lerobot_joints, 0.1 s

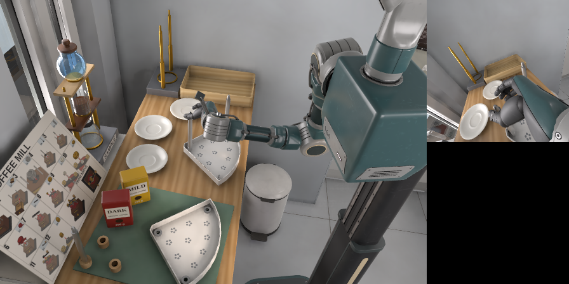R joints -12 13 5 115 -49 -91 143, 387 -440 182, 63 -55 -55, -66 -75 0, 35, tips 16 23 124, 21 72 125, 4 73 125, -12 73 121, -27 75 109. Torso joints 895. Base. Camera 463 564 993, -12 -72 -69, -99 11 5
{"j1.pos": -11.9, "j2.pos": 13.3, "j3.pos": 5.4, "j4.pos": 115.5, "j5.pos": -49.2, "j6.pos": -91.0, "j7.pos": 143.3, "grip.pos": 36, "thumb_x.pos": 15.7, "thumb_y.pos": 22.8, "thumb_z.pos": 124.4, "index_x.pos": 21.2, "index_y.pos": 72.0, "index_z.pos": 125.2, "middle_x.pos": 3.9, "middle_y.pos": 72.9, "middle_z.pos": 125.0, "ring_x.pos": -12.4, "ring_y.pos": 73.2, "ring_z.pos": 121.3, "little_x.pos": -27.4, "little_y.pos": 75.2, "little_z.pos": 109.0, "t1.pos": 894.8, "forward.pos": 0.0, "left.pos": 0.0, "turn_left.pos": 0.0}

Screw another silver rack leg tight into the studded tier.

{"j1.pos": -12.4, "j2.pos": 13.0, "j3.pos": 4.8, "j4.pos": 112.5, "j5.pos": -49.8, "j6.pos": -89.1, "j7.pos": 146.3, "grip.pos": 39, "thumb_x.pos": 14.3, "thumb_y.pos": 19.1, "thumb_z.pos": 123.8, "index_x.pos": 21.2, "index_y.pos": 72.9, "index_z.pos": 125.2, "middle_x.pos": 3.9, "middle_y.pos": 73.2, "middle_z.pos": 125.2, "ring_x.pos": -12.4, "ring_y.pos": 73.1, "ring_z.pos": 121.3, "little_x.pos": -27.3, "little_y.pos": 75.0, "little_z.pos": 109.0, "t1.pos": 894.6, "forward.pos": 0.0, "left.pos": 0.1, "turn_left.pos": 0.0}
